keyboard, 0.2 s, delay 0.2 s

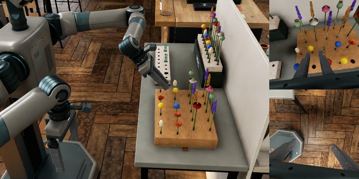R -231 739 670, 0 100 0, -17 0 -99, 128. L 135 783 1126, 64 76 -4, -7 1 -100, 31. Base. Camera 926, -1 58 81, 100 1 0

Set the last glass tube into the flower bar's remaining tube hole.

L> d6 f8 s2
